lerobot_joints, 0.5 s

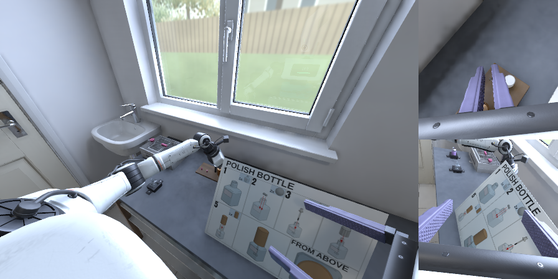R joints 17 22 -15 141 -114 82 -24, 364 -1 275, 29 85 -44, 96 -24 16, 128. L joints 40 41 -34 74 -112 62 -29, 633 289 56, 47 -37 -80, -62 -79 0, 14. Torso joints 362. Base. Camera 140 55 592, 66 51 -55, 61 -79 0
{"right_j1.pos": 16.9, "right_j2.pos": 21.8, "right_j3.pos": -15.0, "right_j4.pos": 140.6, "right_j5.pos": -113.9, "right_j6.pos": 82.3, "right_j7.pos": -24.1, "right_grip.pos": 100, "left_j1.pos": 39.5, "left_j2.pos": 41.1, "left_j3.pos": -33.8, "left_j4.pos": 74.3, "left_j5.pos": -112.2, "left_j6.pos": 61.6, "left_j7.pos": -28.8, "left_grip.pos": 11, "t1.pos": 362.5, "forward.pos": 0.0, "left.pos": 0.0, "turn_left.pos": 0.0}

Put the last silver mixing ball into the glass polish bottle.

{"right_j1.pos": 17.0, "right_j2.pos": 21.8, "right_j3.pos": -15.1, "right_j4.pos": 140.6, "right_j5.pos": -113.9, "right_j6.pos": 82.3, "right_j7.pos": -24.1, "right_grip.pos": 100, "left_j1.pos": 39.0, "left_j2.pos": 40.4, "left_j3.pos": -34.0, "left_j4.pos": 72.7, "left_j5.pos": -112.2, "left_j6.pos": 60.3, "left_j7.pos": -30.1, "left_grip.pos": 11, "t1.pos": 362.4, "forward.pos": 0.0, "left.pos": 0.0, "turn_left.pos": 0.0}
